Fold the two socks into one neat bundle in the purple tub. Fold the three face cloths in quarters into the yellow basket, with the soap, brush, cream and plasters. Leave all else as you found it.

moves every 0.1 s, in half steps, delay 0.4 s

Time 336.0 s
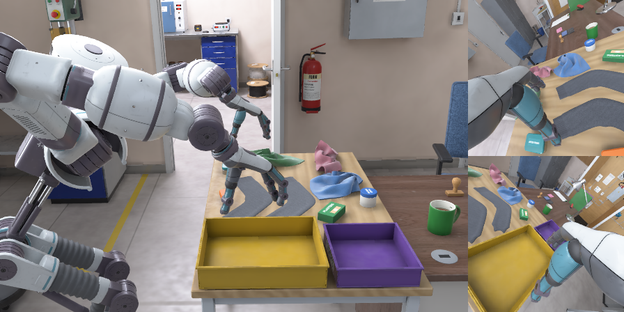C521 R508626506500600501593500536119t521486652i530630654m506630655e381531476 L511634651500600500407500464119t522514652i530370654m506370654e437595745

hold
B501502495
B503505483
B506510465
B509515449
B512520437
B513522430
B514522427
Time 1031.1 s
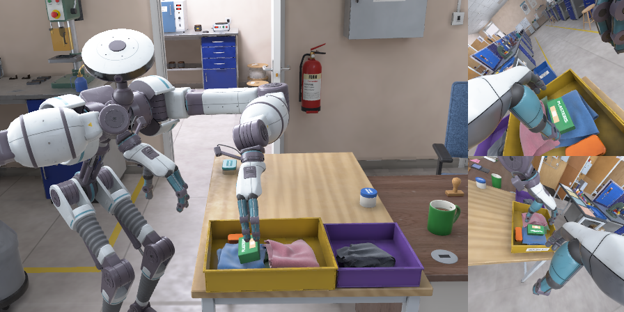C521 R450635536505599509585500448100t521498653i530618655m506619655e314592506 L507648522505599488503512599106t522506653i530379654m506379654e535600665

hold
L509490509499496502500t500499500i500502500m500502500
L520480517499492502500t500496500i500506500m500505500
L536468527500486500500t500495500i500506500m500506500
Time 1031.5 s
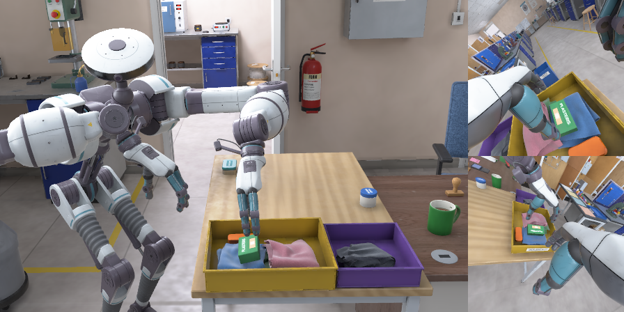C521 R450635536505599509585500448100t521498653i530618655m506619655e314592506 L507647522505599488503512599106t522506653i530379654m506379654e535600665

L544462536500482500500t500495500i500505500m500506500e507474539
L554464543500478500500t500496500i500503500e509476549
L561474551500476500500i500503500m500501500e509482556
L567488554500476500500t500494501i500505501m500503501e509492556
L569496558499478502500t500501500i500501500m500501500e509496561
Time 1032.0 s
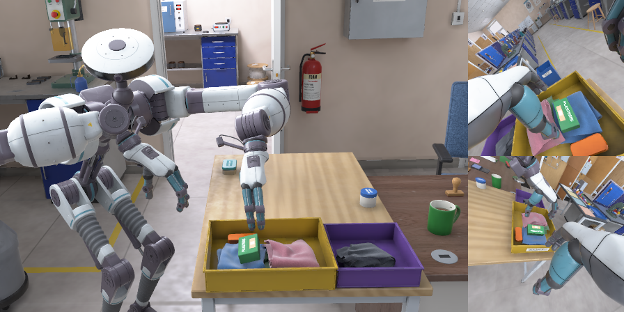C521 R450635536505599509585500448100t521498653i530618655m506619655e314593506 L512642525506599488495512599097t522501653i530384654m506384654e536597670

L568502560499478502500t499500500i500499500
L570500560500478500500t500501499m500499500
L570498560500478500500e504498558
L569502562501478503500
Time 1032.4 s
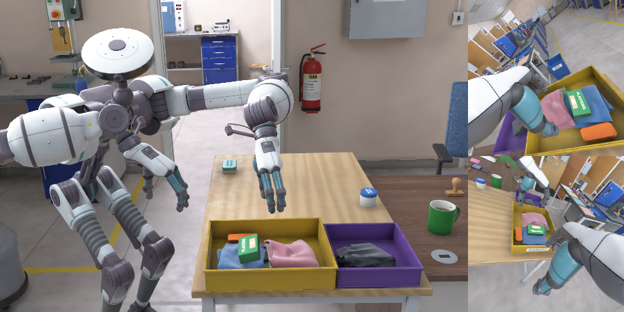C521 R450635536506599509585500448100t521498653i530618655m506619655e314593506 L524638536507599489479513597088t522496654i530389655m506387654e538594682

L571500563499478502500
L572504566500478500500
L572502566500478500500e499498555
L572502566502478501500
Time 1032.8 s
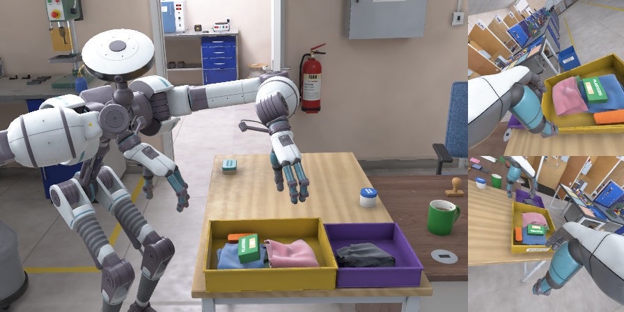C521 R450635536506599509585500448100t521498653i530618655m506619655e314592506 L541638550508599489462513592090t522497653i530387655m506387654e539595694

L573500564499476502500
L573502564499476502500
L573506564500478500500e495502545
L572504561500478500500e493496544
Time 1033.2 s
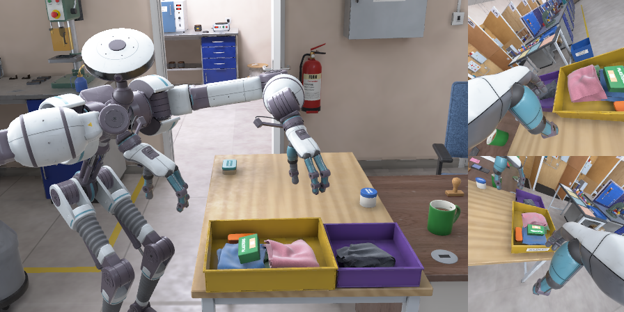C521 R450636536505599509585500448100t521498653i530618655m506619655e315593506 L554638562508599490450513586090t522497653i530387655m506387654e539596706

L572502561500478500500
L571504559499478502500
L572506557500478500500
L573506555500478500500e495504527
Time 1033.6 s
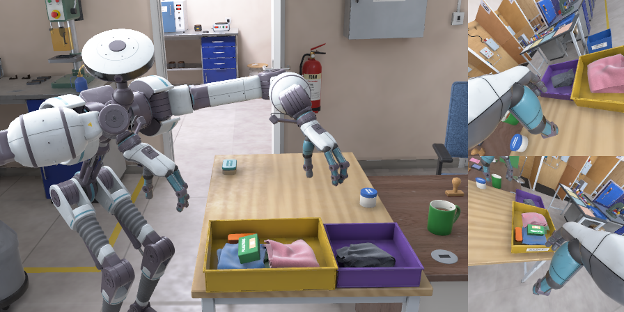C521 R450635536505599509585500448100t521498653i530618655m506619655e314593506 L571639576509599491435513575090t522497653i530387655m506387654e538597716

L569508553500478500500e495500522
L569510551500478500500e497500514
L568522548500480500500
L568538543500480500500
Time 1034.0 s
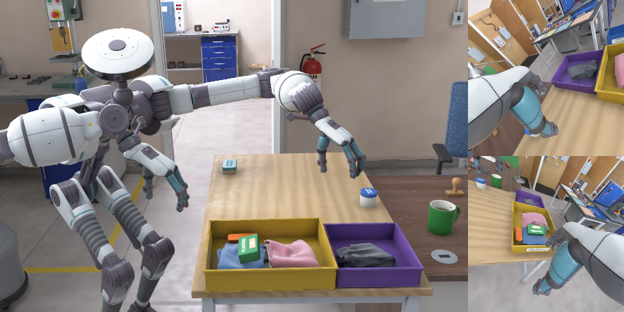C521 R450635536505599509585500448100t521498653i530618655m506619655e314593506 L585640588509599492424513564090t522497653i530387655m506387654e537599723

L561548538500482500500
L555546533501486498500
L541538525501488498500
L530526520501492498500e501502498
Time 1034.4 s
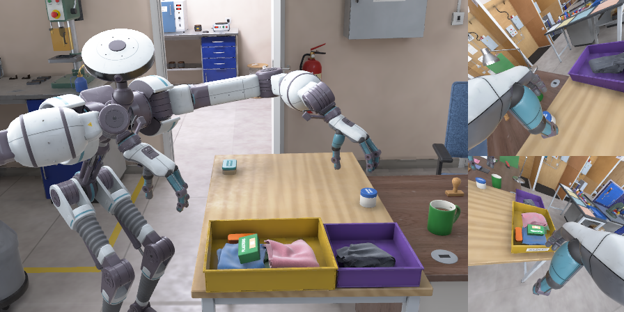C521 R449635536505599509585500448100t521498653i530618655m506619655e314593506 L599644598510599493415512552090t522497653i530387655m506387654e537601726

L515514510
L505504503500498500500
hold
hold
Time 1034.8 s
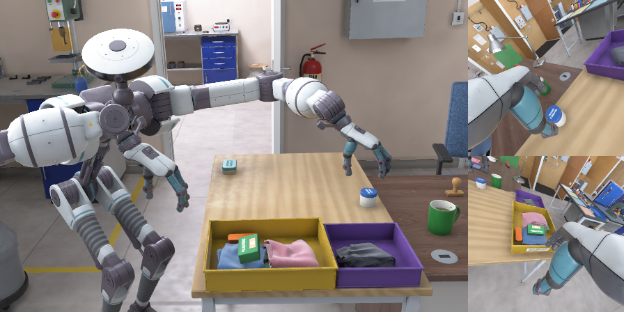C521 R450635536505599509585500448100t521498653i530618655m506619655e314593506 L608652603510599494411512545090t522497653i530387655m506387654e537604726

L503506499501500498500
L503514499
L505524498
L506530496
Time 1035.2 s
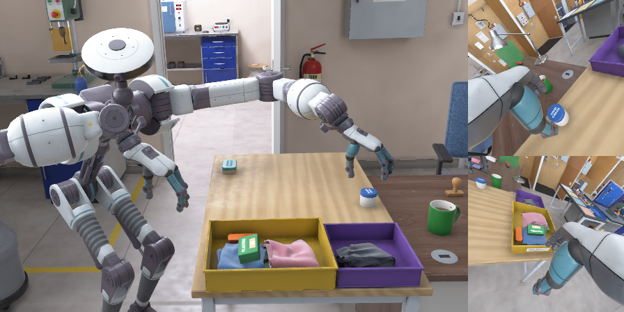C521 R450635536505599509585500448100t521498653i530618655m506619655e314592506 L609653604510599494411512544090t522497653i530387655m506387654e537603726

L506538496
L504544497501500498500
L503546499
L503544499
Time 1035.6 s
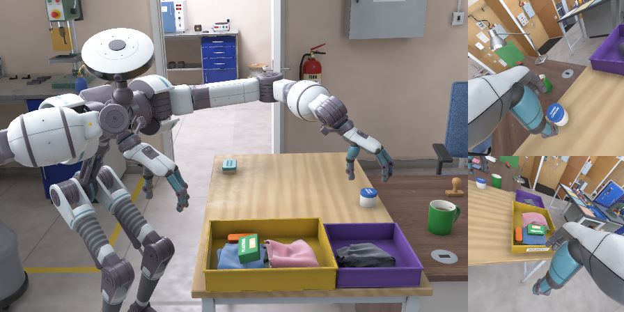C521 R450635536505599509585500448100t521498653i530618655m506619655e314592506 L610656604511599494411512544090t522497653i530387655m506387654e537605726

L503542499e501510498
L501536498e500506500
L500526500
L500518500
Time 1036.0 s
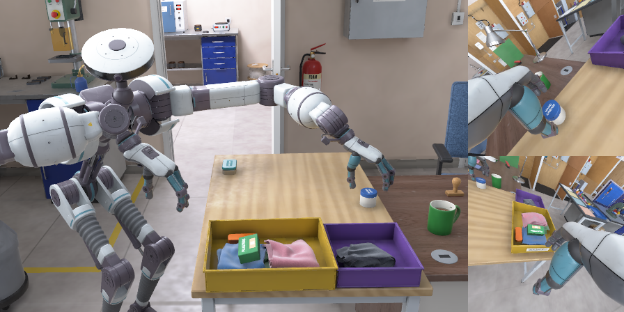C521 R450635536505599509585500448100t521498653i530618655m506619655e314592506 L611666603511599495411512544090t522497653i530387655m506387654e537609725

L500512500
hold
hold
hold
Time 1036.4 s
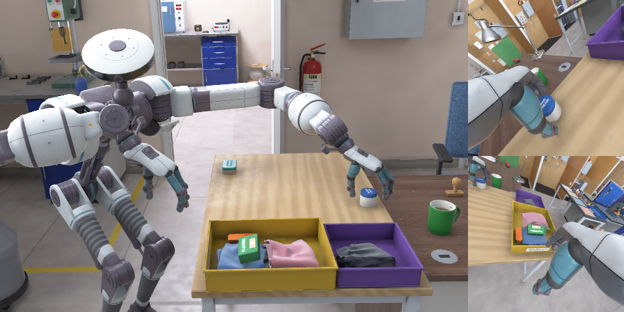C521 R450635536505599509585500448100t521498653i530618655m506619655e315593506 L611672603512599495411513544090t522497653i530387655m506387654e537610724

Lt500495500i500504500m500503500
Lt500492500i500507500m500507500
Lt500489500i500510500m500510500
Lt500488500i500511500m500511500
Lt500488500i500511500m500511500
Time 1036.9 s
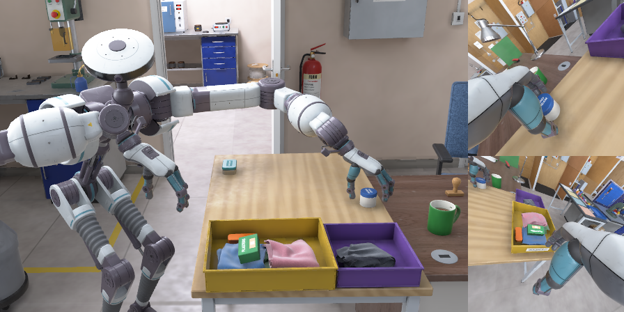C521 R450635536505599509585500448100t521498653i530618655m506619655e315593506 L611673603512599495411513544086t522495653i530389655m506388654e537610724

Lt500490500i500511500m500511500
Lt500501500i500501500m500501500
Lt500498500i500502500m500501500
Lt500492499i500506499m500503499
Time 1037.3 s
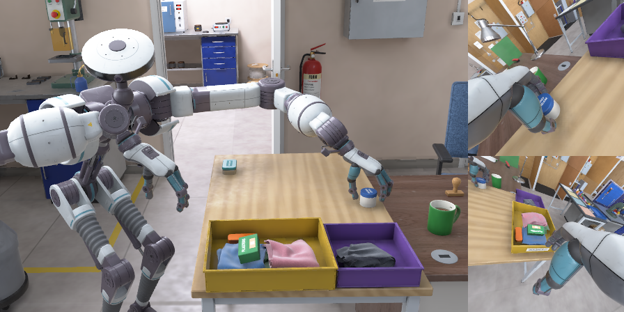C521 R450635536505599509585500448100t521498653i530618655m506619655e315593506 L611673603512599495411513544058t522481653i530403655m506402655e537610724

Lt500486499i500510499m500506499
Lt500501500i500499500m500502500
Lt500501500i500499500
Lt501497500i500503500m500500501
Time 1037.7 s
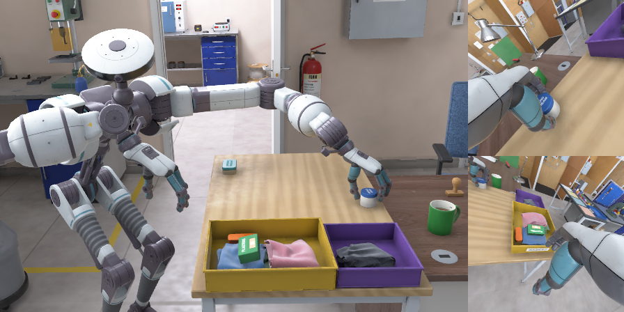C521 R450635536505599509585500448100t521498653i530618655m506619655e315593506 L611673603512599495411513544052t522478653i530406654m506404654e537610724

Lt501490499i500507499m500502499
Lt501487498i500509499m500504499
hold
Lt501488498i500510499m500503500
hold
Lt501490499i499509499
Lt500491499i499508499
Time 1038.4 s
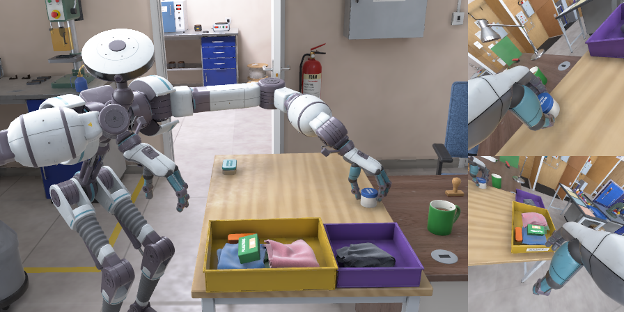C521 R450635536505599509585500448100t521498653i530618655m506619655e315593506 L611673603512599495411513544046t521475653i530407655m506409654e537610724

Lt500492499i499507499m500501500
Lt500493499i500506499
Lt501494499i500505499
Lt501495499m500500499
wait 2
Lt501492499i500506499m500501500
Lt501489499i500508499m500502500
hold
Lm500502500
hold
L500492500t501488498i499509499m500503500
L500480500i499510499
L498462499t501487497i499511498m500504499
L495448497500502500500t501487498
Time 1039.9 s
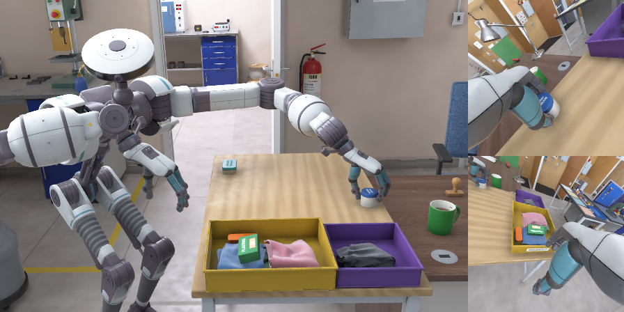C521 R450635536505599509585500448100t521498653i530618655m506619655e315593506 L611673603512599495411513544047t521475653i530407655m506409654e537610724

L491440495499500502500e498478504
L486444493499498502500e500472496
L476450486500496500500
L465452476500496500500
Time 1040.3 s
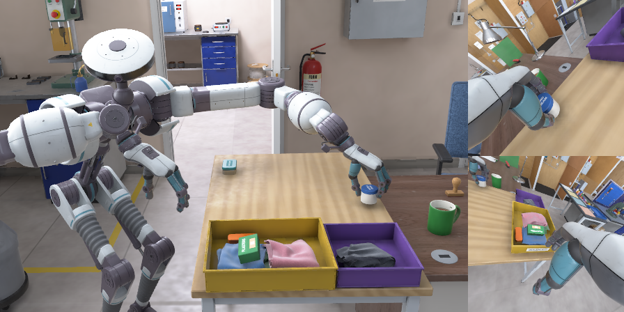C521 R450635536505599509585500448100t521498653i530618655m506619655e315593506 L611665603511599495411513544046t521475653i530408655m505410654e537609725

L454458467500494500500
L445460458500494500500
L438464455502494501500e505482469
L431466449502494501500e506476458
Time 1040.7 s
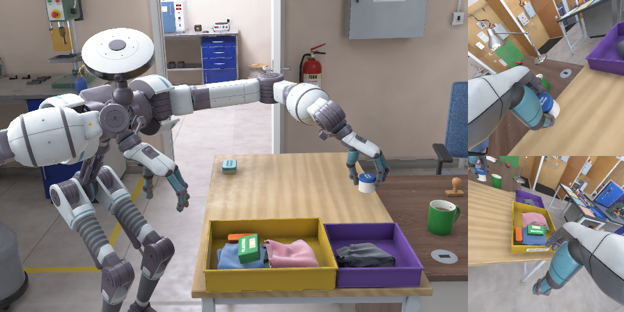C521 R450635536505599509585500448100t521498653i530618655m506619655e315592506 L605655599511599494410512542046t521476653i530408655m505410654e537604724

L428470448502494501500e506480454
L427474445500494500500e505478451
L429482446500494500500
L432488448500494500500
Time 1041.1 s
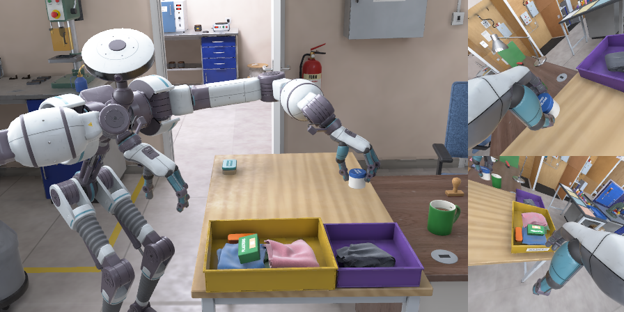C521 R450635536505599509585500448100t521498653i530618655m506619655e315593506 L594649591511599495408512538046t521476653i530408655m505410654e538601718

L434492449502494501500
L438498450502494501500e501486449
L438500450500496500500
L438500450500496500500
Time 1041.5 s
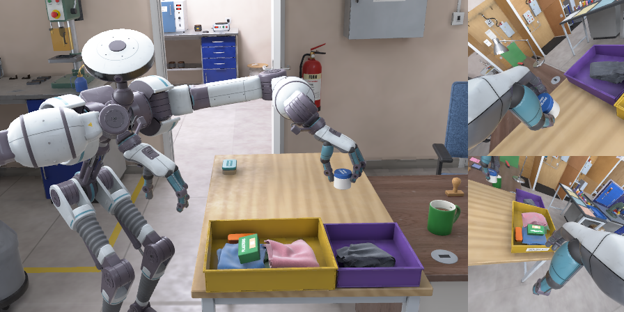C521 R450635536505599509585500448100t521498653i530618655m506619655e315593506 L578644579512599495407513534046t521476653i530408655m505410654e539598708

L436502449502494501500
L437502448502494501500e496488437
L437502448500494500500e494490436
L437502448500496500500e492492436
